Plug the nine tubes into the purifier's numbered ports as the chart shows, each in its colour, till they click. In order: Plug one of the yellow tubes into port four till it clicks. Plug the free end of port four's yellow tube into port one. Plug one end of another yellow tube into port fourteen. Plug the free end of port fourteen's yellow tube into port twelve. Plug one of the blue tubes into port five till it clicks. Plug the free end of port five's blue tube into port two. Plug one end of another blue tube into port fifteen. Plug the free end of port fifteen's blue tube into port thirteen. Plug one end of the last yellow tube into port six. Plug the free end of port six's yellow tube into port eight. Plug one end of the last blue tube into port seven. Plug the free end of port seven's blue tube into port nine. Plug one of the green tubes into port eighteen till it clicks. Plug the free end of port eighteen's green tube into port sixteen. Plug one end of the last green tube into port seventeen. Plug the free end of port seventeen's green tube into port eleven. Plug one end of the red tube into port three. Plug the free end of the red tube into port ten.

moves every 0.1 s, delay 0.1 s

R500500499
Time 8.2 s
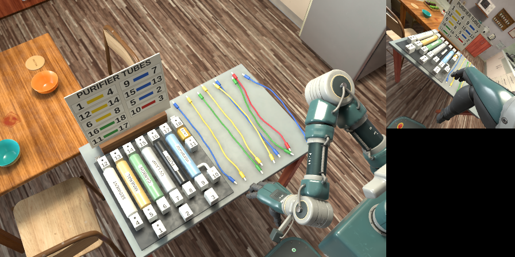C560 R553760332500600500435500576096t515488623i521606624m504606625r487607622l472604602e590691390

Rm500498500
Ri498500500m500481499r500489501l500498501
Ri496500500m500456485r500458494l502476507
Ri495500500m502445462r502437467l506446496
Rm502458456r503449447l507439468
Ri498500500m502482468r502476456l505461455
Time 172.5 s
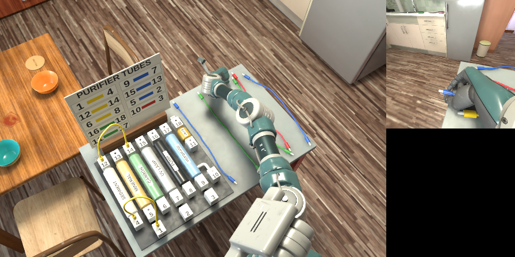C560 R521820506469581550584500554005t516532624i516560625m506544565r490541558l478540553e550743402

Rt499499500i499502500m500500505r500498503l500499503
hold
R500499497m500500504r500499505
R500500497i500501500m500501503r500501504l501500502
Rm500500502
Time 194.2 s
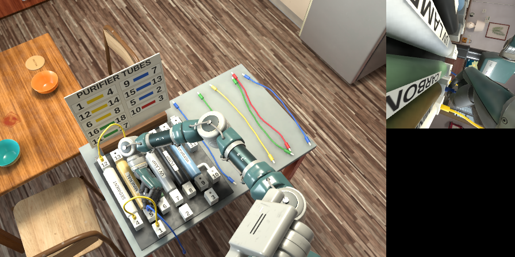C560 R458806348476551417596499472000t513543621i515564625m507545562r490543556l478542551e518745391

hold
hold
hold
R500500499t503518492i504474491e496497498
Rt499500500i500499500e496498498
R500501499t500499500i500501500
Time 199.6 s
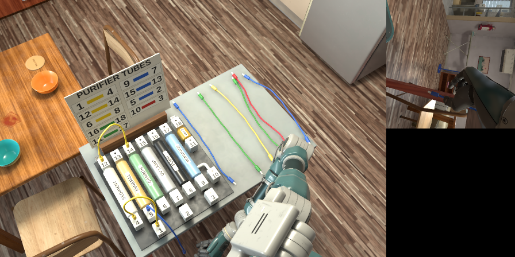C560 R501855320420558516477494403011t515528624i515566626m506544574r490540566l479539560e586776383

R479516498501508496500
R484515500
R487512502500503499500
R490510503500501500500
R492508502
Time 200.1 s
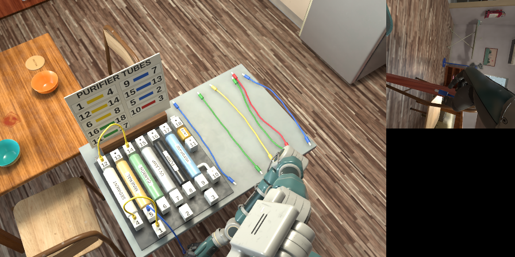C560 R493862321424561523467495406011t515528624i515566626m506544574r490540566l479539560e582783378

R494506500
R496504500
hold
hold
hold
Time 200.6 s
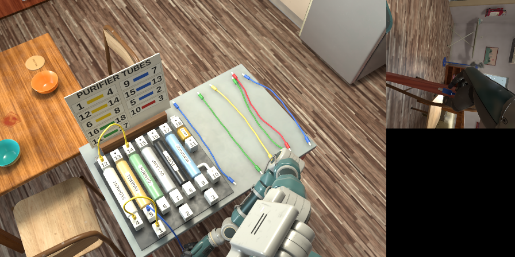C560 R490865321424561523467496406011t515528624i515566626m506544574r490540566l479539560e581784378

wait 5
Rt500505500i500494500
hold
Rt501505500i501494500
Rt500505500i501493500
Rt500504500i501494500
Rt500504499i500495498
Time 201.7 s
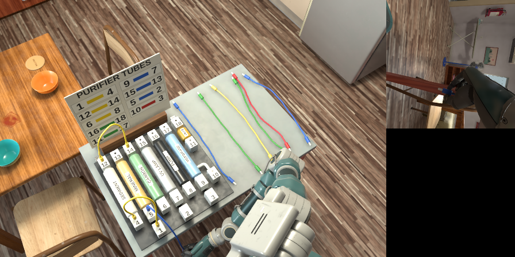C560 R491865321424561523467496406003t515533625i516559626m506544574r490540566l479539560e581784378

Rt501514495i502486494m500500498r500500498l500501498
Rt503523491i504478490m500500497r500500497l500500497
Rt503526489i504476489m500500497
Ri504475488m500500497r500500497l501500497
Rm500500497r500500497
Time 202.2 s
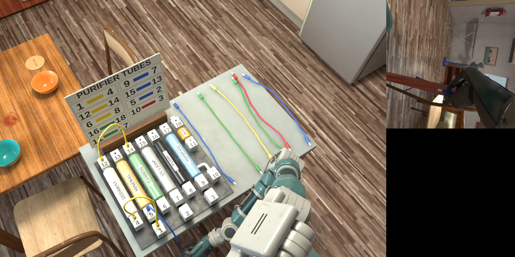C560 R491865321424561523467496406000t514536624i518557626m506544571r490540563l479539557e581784378

Rt505524490i502475488m500500497l501501498
Rm500500497r500500497l500500498
R500498498
R502493498t507524490m500500497r500501497l500500498
R505486497
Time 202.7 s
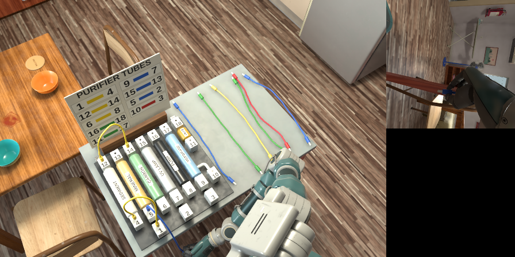C560 R490864321424561523467495406000t513536624i517557625m506544567r490540559l479539554e581784378

R509475496499499500500
R512465494498499501500m500501497r499501498l500501499
R514456494496498502500
R514450493494497503500
R513446493492495504500t506525490r500502499l500501499
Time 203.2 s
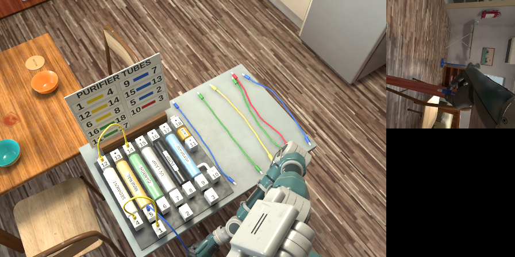C560 R496849319423561519470491405000t515536624i517557625m507545563r490541557l479541552e588774384

R511444493491494505500
R508444496490492506500
R506444498489490508500
R503445501489488509500
R500446503490487509500
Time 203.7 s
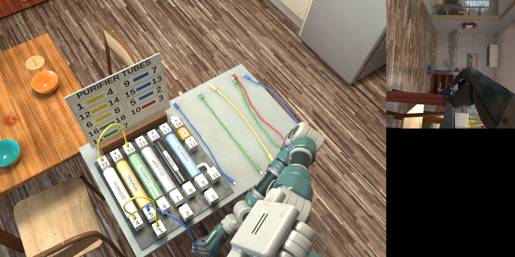C560 R501820317416553499484473405001t516535624i517557625m507545563r490543556l478542551e591754394

R497449508491485509500
R496453511493484510500
R495458515496482510500
R494463517499482509500
R493469519502482507500
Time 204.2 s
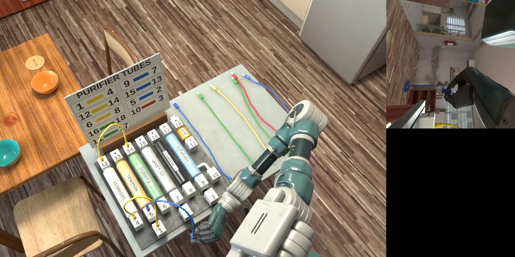C560 R499796322412537470515462409001t516535624i517557625m507545563r490543556l478542551e591737398

R493473520503482506500
R493477522505481505500
R493481522507482504500
R493486522508482503500
R493490521509483502500e482497506
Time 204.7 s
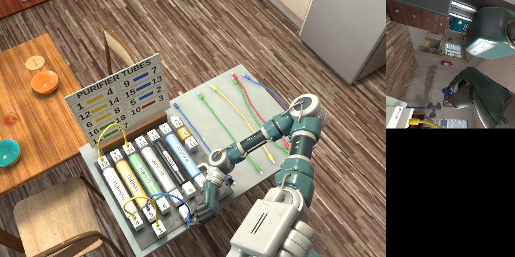C560 R497784332423534446547472416001t516535624i517557625m507545563r490543556l478542551e588734400

R493494522509483501500e479496507
R494498521510483500500
R495504520511483499500
R495509519511484498500
R494519518510486498500
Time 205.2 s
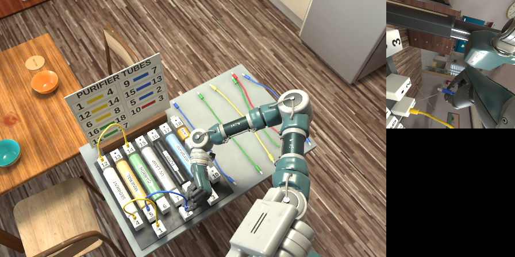C560 R495783342439542433569485429001t516535624i517557625m507545563r490543556l478542551e578733402

R494528515509488498500
R496532507506492498500
R497529500503497499500
R499518496
hold
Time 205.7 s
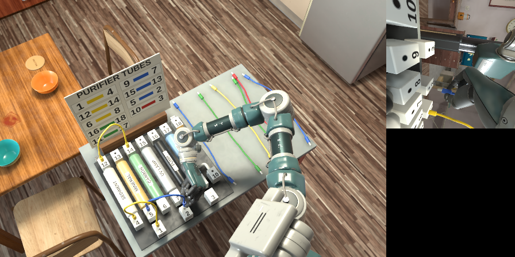C560 R492797348453552429580491440001t516535624i517557625m507545563r490543556l478542551e565737404

R500500498
hold
hold
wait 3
R501504499502500502500t506536481i507466480
R501508500504500504500t507541476i508460475
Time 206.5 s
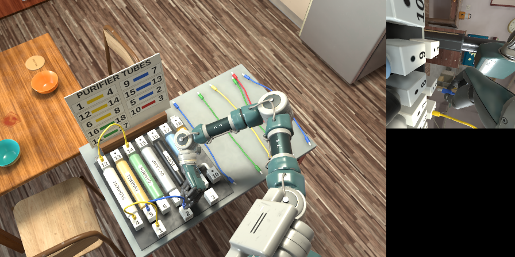C560 R492798348453552429579491440001t516535624i517557625m507545563r490543556l478542551e565737404

R501509500t507542475i509459474
R500506499
R500505499i510458473
R501505499
R501504499
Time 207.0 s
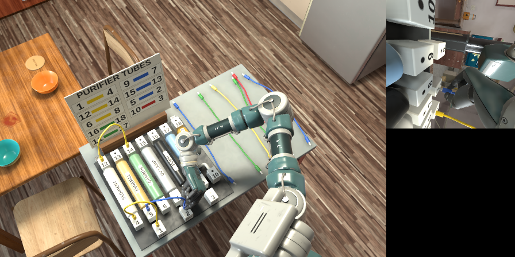C560 R492801348451553431580496440000t516538623i516558626m507545563r490543556l478542551e566738404

Rt507539477i510456471
hold
hold
hold
Rt509537478i511455471
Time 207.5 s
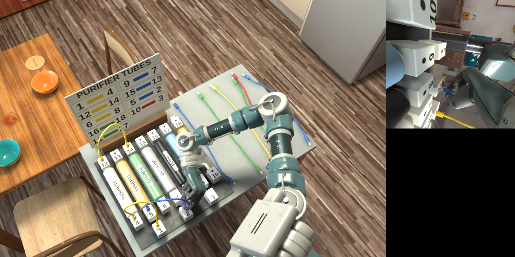C560 R492801348451553431580496440000t514539623i516559626m507545563r490543556l478542551e566738404

hold
hold
R500501499
R500498499
hold
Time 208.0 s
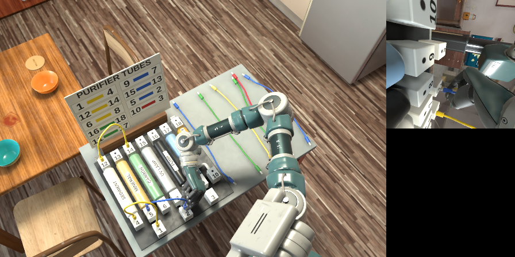C560 R492801348451553431580496440000t516539623i516559626m507545563r490543556l478541551e566738404

R500499500
R500501499
R500502499
R501504499t506537478i511455470
R501504499
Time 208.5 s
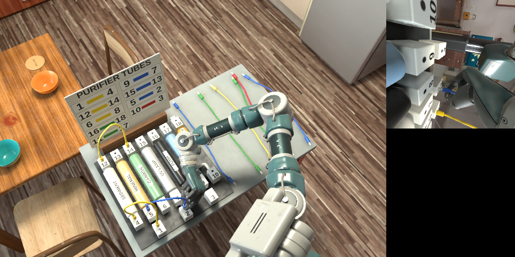C560 R492801348451553431580496440000t517539623i516559626m507545563r490543556l478541551e565738404

R501503498
hold
hold
hold
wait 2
Rt507537479
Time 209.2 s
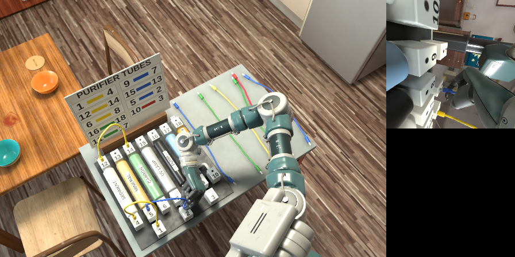C560 R492802348451553431580496440000t516539623i516559626m507545563r490543556l478542551e565738404

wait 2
R500505500500500499500
R499509500499500498500
R498511500498500497500
R497511501499500497500
R497513501499500497500t508535480i511454469
R498514501499501497500
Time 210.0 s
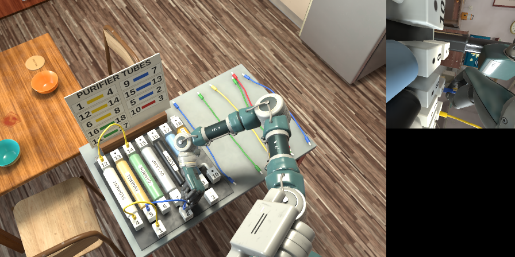C560 R491805349453553429580491440000t513541622i515561626m507545563r490543556l478541551e562740404

R498510501
Rt509535479i511453471
R499507500502500499500
hold
R500507499
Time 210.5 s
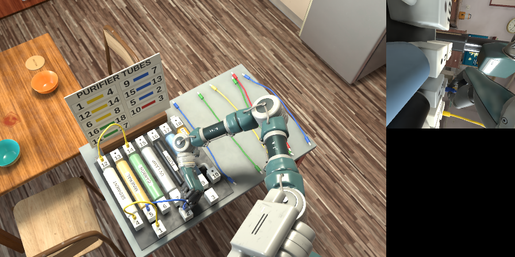C560 R491806349454553429579488440000t510544621i515564626m507545563r490543556l478542551e561741403

hold
hold
R500501499
R500497498
R500497498
R500498499
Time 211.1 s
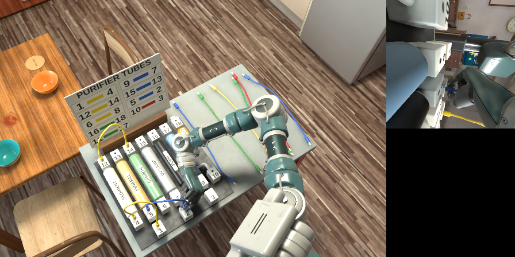C560 R491806349454554429579488440000t511544621i515564626m507545563r490543556l478541551e561741404

hold
hold
hold
R500500499t504518492i505472490
R500501499t499500500i500499500
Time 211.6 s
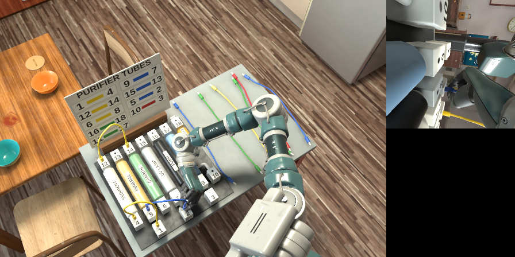C560 R491806349454554429579489440000t512543621i515564626m507545563r490543556l478542551e561740404

Rt500499500i500501500e498499500
Rt501499500i500502500
Rt501499499i500501499
R502499500t501500500i500499500
R507494507504499502500t501492501i500504499m500500502r500499501l500499501
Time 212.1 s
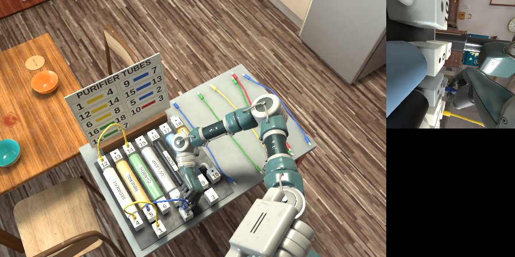C560 R491806349454554429579489440000t512541621i515567627m507545563r490543556l478542551e561740404

R514488517508498504500t502490502i500503499r500499502l501498503
R521486527513498506500t502490502i500501498m500499507r500498506l501498505
R525488533516497507500t502493502i500497500m500500506r500499504l500499503
R526490537519496507500r500497504l500500502
R525491538519496507500i500497500m500501503r500498503l500500502
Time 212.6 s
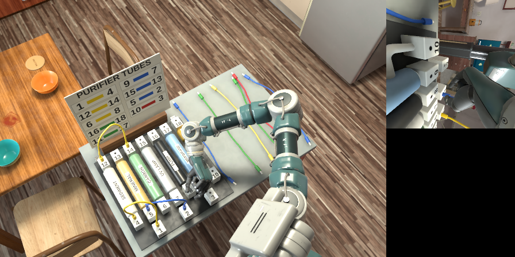C560 R501801364451563440582510443012t514529624i515568626m507545569r490540561l478539555e576733403

R523493538519496506500t501499500r500499503
R523494539519496505500m500500502
R522495540520496504500m500500502r500500502l500500502
R522495541520496504500r500501502
R522495542520495503500
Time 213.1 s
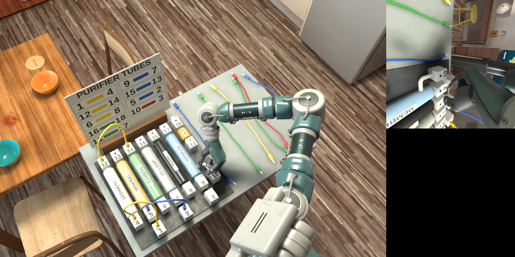C560 R512798385448575460583535457012t515528624i515566625m507545572r490539565l478539558e591728399

R522496544520496502500m499499501l501500501
R521497545521495501500
R521497545521495501500m500499501
R521497546520495500500
R522498547520495500500m500500501
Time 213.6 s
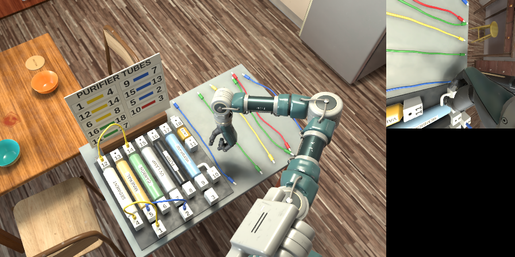C560 R523797410448584484585549479012t515528624i515566625m506544574r490540566l479539559e601726394

R521499548520494499500
R522499548520493498500e510501494
R522500548520493497500
R522500549519493497500
R522500549519492497500
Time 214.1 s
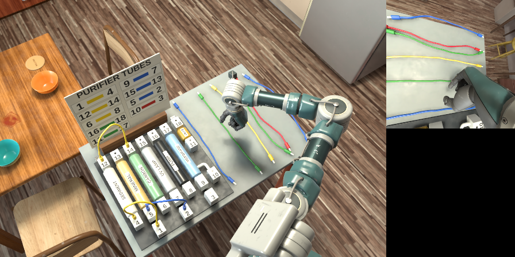C560 R534797436451587507587549506012t515528624i515566625m506544574r490540566l479539559e606726392

R523501550519491496500
R524502550518490495500
R524504550518490495500
R524505549517489495500
R525505548517489494500
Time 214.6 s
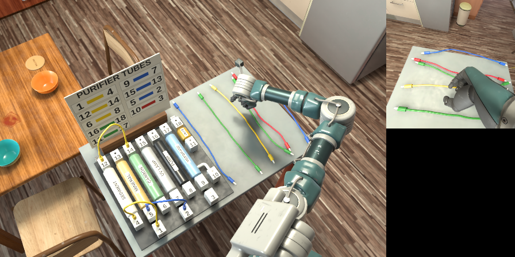C560 R546799462455586525587536535012t515528624i515566625m506544574r490540566l479539559e607725390

R525506547516488494500
R525508547515487494500
R525510546514486494500
R525512544514485494500
R523516542513485494500
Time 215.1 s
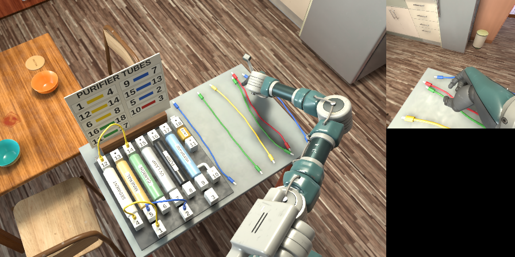C560 R559803487457583536578515560012t515528624i515566625m506544574r490540566l479539559e605726392

R519520538511485494500
R511523530509487495500e473513514
R503522520507490497500e472513514
R498515509e479509510
R498506502502498499500e489505506
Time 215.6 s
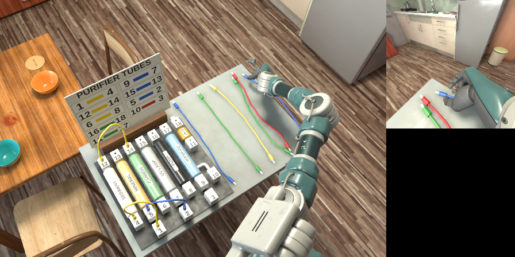C560 R564813501455581538565501576012t515528624i515566625m506544574r490540566l479539559e595730397

R500500499501500500500
R500499497
hold
hold
hold
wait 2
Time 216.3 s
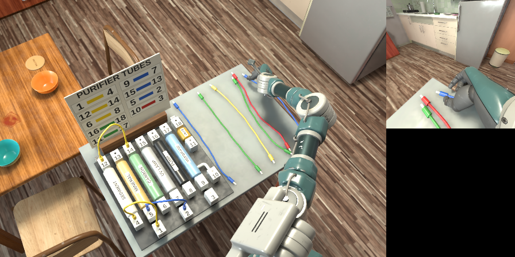C560 R564813501455581539565500576012t515528624i515566625m506544574r490540566l479539559e594731397

R500498497
hold
hold
R500499498
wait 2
R498507500500501500500
R495515503500502500500
R493517504
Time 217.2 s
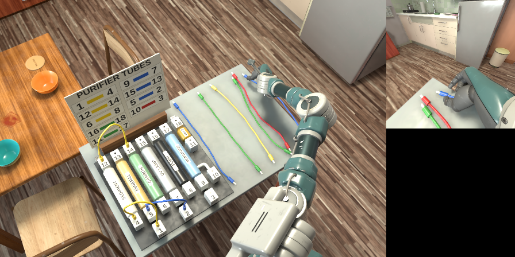C560 R563815502456581539566500575012t515528624i515566625m506544574r490540566l479539559e591732399

R495512503
R498506500
R499503499
hold
hold
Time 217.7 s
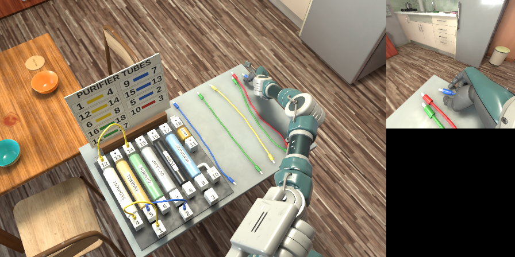C560 R561820504456581539567500575012t516528624i515566625m506544574r490540566l479539559e587735400

hold
Rt499500500
hold
hold
Rt498500500
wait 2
Rt499504500i500496500
hold
Rt499505500i500495500
Rt499505500i500495500
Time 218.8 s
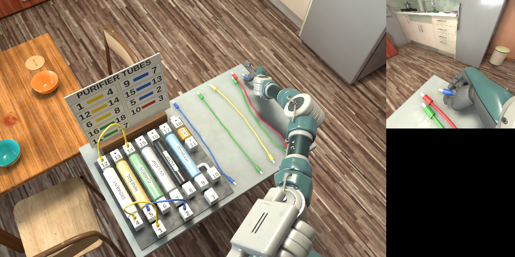C560 R561820504456581539567500575008t516530624i515563625m506544574r490540566l479539559e586735400

Rt499503500i500497500
Rt500510497i502490497m500500499r500500499l500500499
Rt501519493i504481493m500500497r500500497l500500497
Rt501520493i504481493
Ri502482493m500500497r500500497
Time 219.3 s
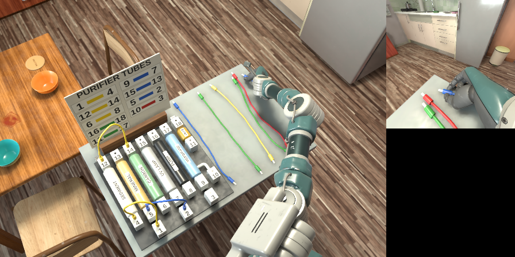C560 R561820504456581539567500575000t517535624i518557625m506544572r490540564l479539557e586735400

Rm500500497r500500497l501501498
Rt500516494i500485493m500500497l501501498
Rt500514495i502488495m500500497r500500497l501501498
Rt501512496i502490496m500500497r500500497l500500498
Rt501511497i502491497m500500497l500500498
R499496497m500500497r500501497l500500498
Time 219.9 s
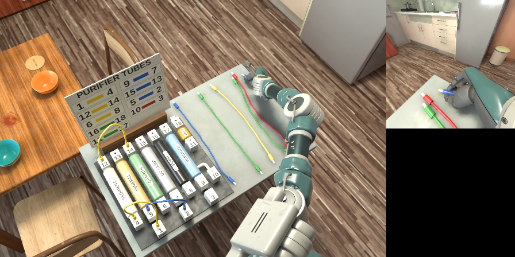C560 R561820504456581539567500575000t516535624i516557625m506544567r491540559l479540553e586735400

R497488497m500500497l500501498
R489485498500502500500t500508497i500492497m500500497
R478489498500505500500t500504499i500496499m500501498r499501499
R467496498500507500500t500502499i500498499m500500501r499502501l500500501
R463499499500508500500m500500503r499501502l500500502
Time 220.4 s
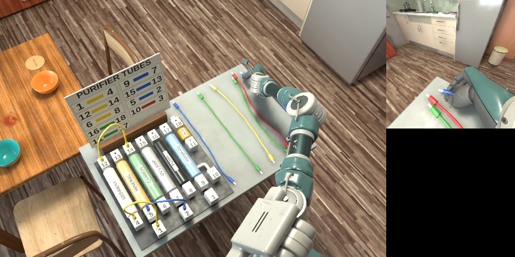C560 R555816504458581541570500572001t516535624i516558625m506545563r490541557l479541551e585734401

R464499499500508500500l500499502
R466499499500508500500t501505499i500496499m500500502r500499502e466507507
R466499499500508500500t501507498i501494498r500500501e462506506
R465498499501508500500t501508498i501492498m500500499r500501499l501501499e461509505
R464499499501508500500t501507498m500500498r500501498
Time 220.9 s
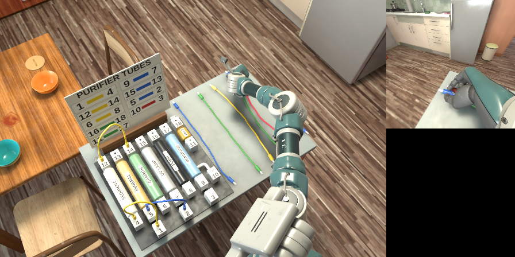C560 R537816505464581546579500561001t516535624i516558625m506544566r490542559l478540553e569737404

R466499499500508500500i501493498m500500497r500501498l500501498
R469503499500507500500t501506498i501494498
R474509498t501505499i501495499
R483511498i500496499m500500501l501500501
R493506498t501505499r500500501
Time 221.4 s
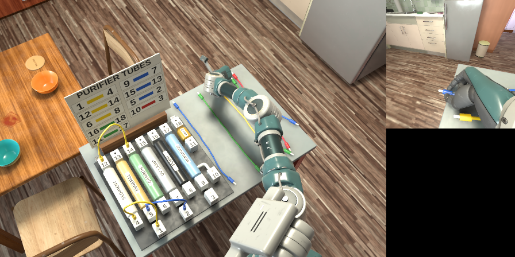C560 R522819505469581550585500553001t516535624i516558625m507544563r490543557l478541551e551744402

R500501498t500502499i500498499l500500501
Rt500500499i501500500m500500499r500500499l499500499
Rt500499500i500501500r500500499
Rt500498500i500501500l500500499
Rt500498500i500502500
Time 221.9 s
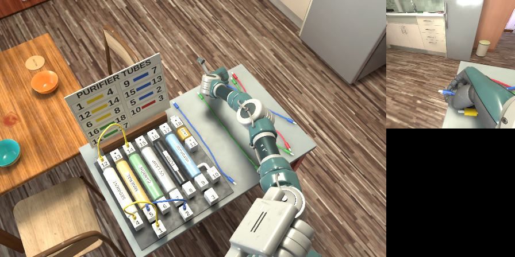C560 R521820506469581550585500553003t516534624i516559625m507544563r490543557l477541551e550745402

Rt500498500i500502500
hold
Ri499502500m500499503r500499502l500500501
R501499497t499499500m500499507r500498504l501498505
Rr500497504l501499503
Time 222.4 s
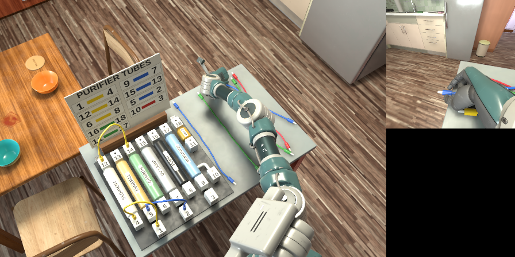C560 R521820506469581550585500553006t516532624i516562625m507543565r490542558l478541552e550745402

R501500497i500501500r500499506l501497504
Rm500500502l501498503
Rm500500502l501499503
Rm500500502r500500502
Rm500500502
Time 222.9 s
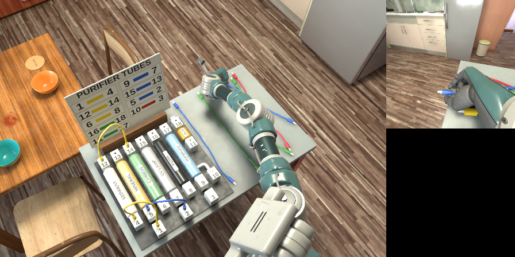C560 R521821506469581550585500553007t515531624i516563625m507543571r490540565l479538558e550745402

Rm499500502l500500501
hold
Rm500501502
Rm500501501l500501501
R501498497
R501497497
hold
